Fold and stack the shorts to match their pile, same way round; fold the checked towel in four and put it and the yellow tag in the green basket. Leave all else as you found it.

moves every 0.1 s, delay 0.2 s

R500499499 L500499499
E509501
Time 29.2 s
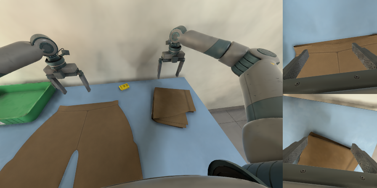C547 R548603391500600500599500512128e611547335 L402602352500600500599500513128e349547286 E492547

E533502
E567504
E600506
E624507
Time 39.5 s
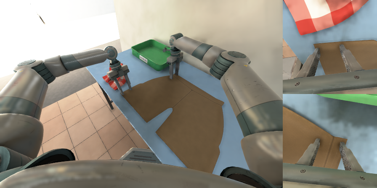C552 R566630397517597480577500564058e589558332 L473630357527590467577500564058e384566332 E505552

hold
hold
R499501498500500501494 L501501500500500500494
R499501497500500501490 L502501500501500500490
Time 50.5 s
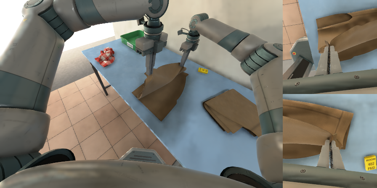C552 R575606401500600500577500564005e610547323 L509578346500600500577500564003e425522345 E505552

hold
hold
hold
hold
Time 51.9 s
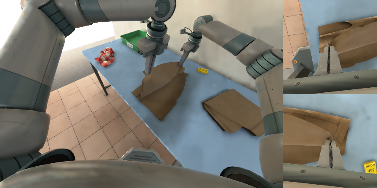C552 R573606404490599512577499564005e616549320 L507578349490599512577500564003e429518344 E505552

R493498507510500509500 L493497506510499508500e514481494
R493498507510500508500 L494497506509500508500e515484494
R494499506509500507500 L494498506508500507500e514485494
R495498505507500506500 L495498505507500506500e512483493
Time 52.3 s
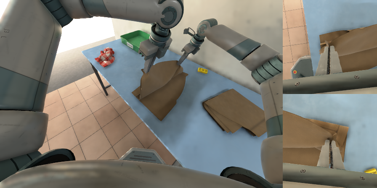C552 R571606407480595524577500564005e621553316 L505578351480595524577500564003e433509341 E505552

R496498504506500505500 L495497503506500505500e510484493
Le507489495
L497499500
hold
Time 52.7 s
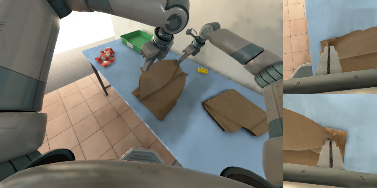C552 R569606409474592531577500564005e625556313 L504578353474591531577500564003e438503339 E505552

hold
hold
hold
hold
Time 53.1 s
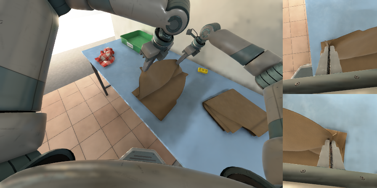C552 R569606409473591532577500564005e626557312 L503578353473591532577500564003e438502338 E505552

hold
L498499498
hold
hold
hold
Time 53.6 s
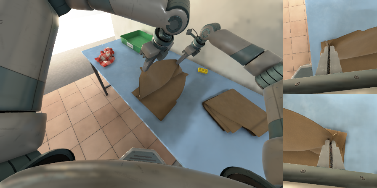C552 R569606409473591532577500564005e626557312 L503578353473591532577500564003e438502338 E505552

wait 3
R496495502501500501500 L497496502501499500500
R494491505 L494493505502499501500
R491487508502500502500 L491489508503500502500
R489485510503500502500 L489487510503500503500
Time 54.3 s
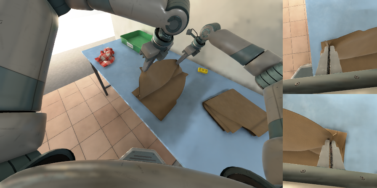C552 R569606409473591532577500564005e626557312 L503577353473591532577500564003e438501338 E505552

R487483512504500503500 L487484512503500503500
R486482515505500503500 L486483514504500503500
R484481517505500504500 L484482516504500503500e493485492
R482480518505500504500 L483482517505500504500e495479488
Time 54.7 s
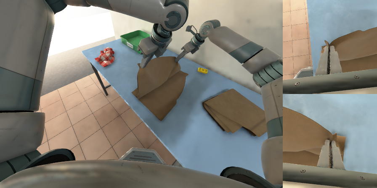C552 R566602413470589535576500564005e624556314 L500574357470589535576500564003e437499337 E505552

R481480519505500504500 L482482518505500504500e495480488
R481482520505501504500 L482483519505500504500e494487492
R480484521505501504500 L481484520505500504500
R480485522505500504500 L480485521505500504500
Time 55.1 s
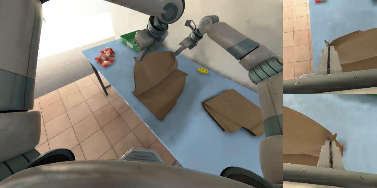C552 R561596418467586539576500565005e620555317 L496569362467586539577500564003e434493333 E505552

R479486522505500503500 L480486520505500504500
R480488521505500503500 L480487520504500503500
R480489520504500503500 L482489519504500503500
R482490519504500503500 L482490518503500503500
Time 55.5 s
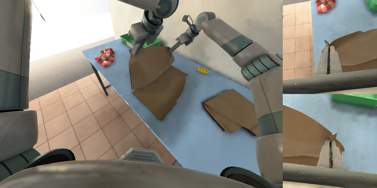C552 R554591427462582544576500565005e614554321 L489563371463582544577500564003e431491331 E505552

R483492518503501502500 L484492517503500503500
R485493516503501502500 L485493515503500502500
R487494514 L488494512
R489495511502500501500 L490495509502500501500
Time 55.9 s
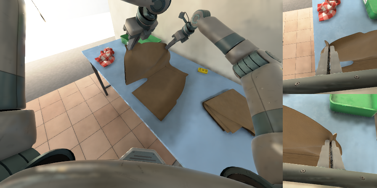C552 R548588434460578547576500565005e607553325 L483560377460579547577500564003e428491331 E505552

R493497506 L493496506
L496498502
hold
hold
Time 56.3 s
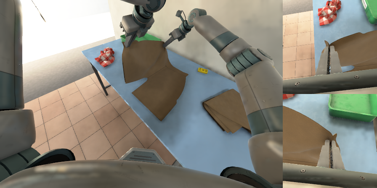C552 R544587439459577549577500564005e602553328 L480558381459577549577500564003e425491331 E505552

hold
hold
hold
hold
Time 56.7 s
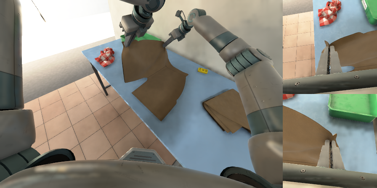C552 R544587439459577549577500564005e602553328 L479558382459577549577500564003e425491331 E505552

hold
hold
hold
hold
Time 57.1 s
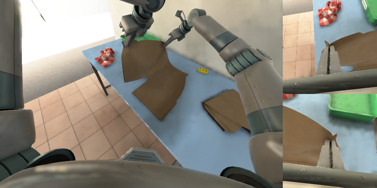C552 R544587439459577549577500564005e602553328 L479558382459577549577500564003e425491331 E505552

hold
hold
R502498495 L502500496
R505498492 L504501493
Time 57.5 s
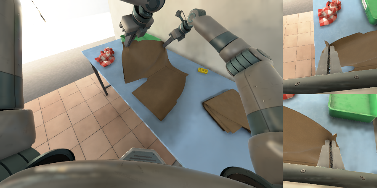C552 R544587439459577549577500564005e602553328 L479558382459577549577500564003e425491331 E505552

R509499488e512501495 L507502489
R511500487e515501492 L509503487
R512500485 L511504485
R512500485 L512505484
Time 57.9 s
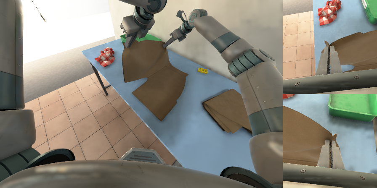C552 R546587437459577549577500564005e604553326 L481559380459577549577500564003e426491331 E505552

R512502485 L512507483
R512503485 L513509482e516501501
R512505486 L513511481500499500500
R511507486 L514513480
